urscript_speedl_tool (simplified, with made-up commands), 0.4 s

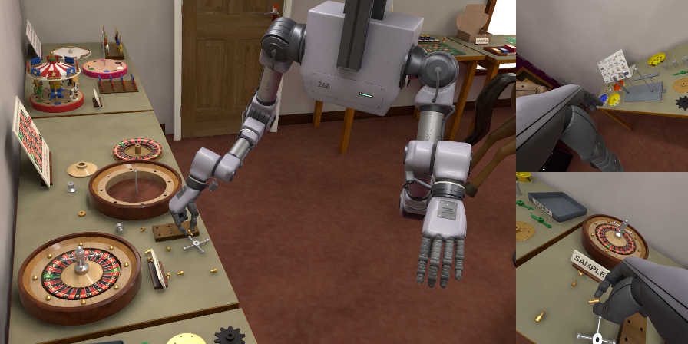R -137 961 1260, 24 97 -9, -90 18 -39, 1, tips 14 35 124, 21 57 126, 5 45 63, -12 43 56, -28 40 51. L 400 640 776, 6 98 -19, 38 16 91, 96, tips 15 12 123, 26 -105 124, 5 -106 125, -16 -106 122, -40 -102 103. Base. Camera 1078, 4 50 86, 100 -9 0

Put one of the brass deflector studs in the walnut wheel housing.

right: speedl(in_tool([-0.200, -0.024, -0.048, -0.04, -0.46, 0.50]), a=5)
right: rq_move(255)
right: set_thumb([0.000, 0.000, 0.000])
right: set_index([0.000, 0.000, 0.000])
right: set_middle([0.000, 0.000, 0.000])
right: set_ring([0.000, 0.000, 0.000])
right: set_little([0.000, 0.000, 0.000])
left: speedl(in_tool([0.000, 0.000, 0.000, 0.00, 0.00, 0.00]), a=5)
left: rq_move(0)
left: set_thumb([0.000, 0.000, 0.000])
left: set_index([0.000, 0.000, 0.000])
left: set_middle([0.000, 0.000, 0.000])
left: set_ring([0.000, 0.000, 0.000])
left: set_little([0.000, 0.000, 0.000])
set_base([0.000, 0.000, 0.000])
